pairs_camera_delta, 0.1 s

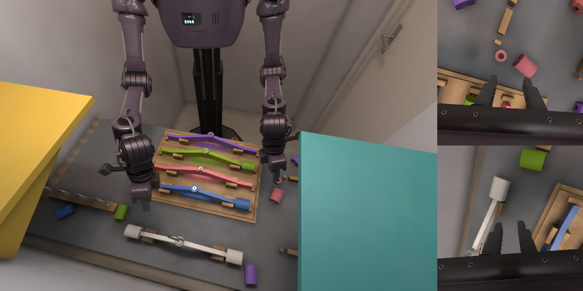R -220 177 607, -10 80 59, -20 -60 78, 24. L 191 96 690, 18 72 67, 9 67 -74, 41. Base. Camera 1595, -1 -54 -84

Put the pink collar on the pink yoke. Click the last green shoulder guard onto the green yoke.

R: position x=-51 y=+7 z=+6 rotation rx=+9.1 ry=+4.0 rz=+8.7 grip=+39 | L: position x=+18 y=+7 z=+10 rotation rx=+9.2 ry=-1.7 rz=-8.5 grip=+1 | base forward=+0 left=+0 turn_left=+0.0
